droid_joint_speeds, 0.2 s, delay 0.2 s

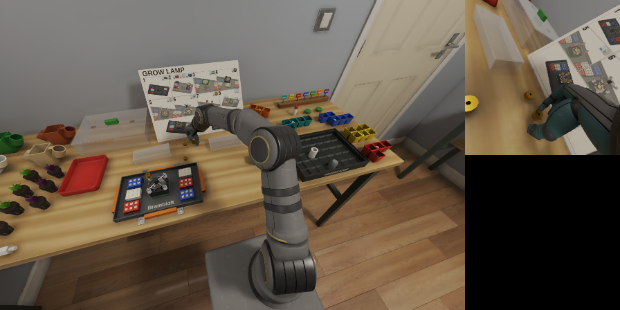R joints 11 38 32 80 -12 32 -13, 608 156 16, 0 0 -100, 86 50 0, 18, tips 13 18 104, 13 61 106, 6 37 62. Torso joints 398. Base. Camera 16 138 549, 65 -18 -74, -26 -96 0

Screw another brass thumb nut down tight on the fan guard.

[-0.02, 0.02, -0.01, -0.03, -0.01, 0.00, 0.01, 0.89, 0.000, 0.005, 0.000, 0.000, -0.014, 0.000, 0.000, 0.000, 0.000, 0.000, 0.000, 0.000, 0.00]
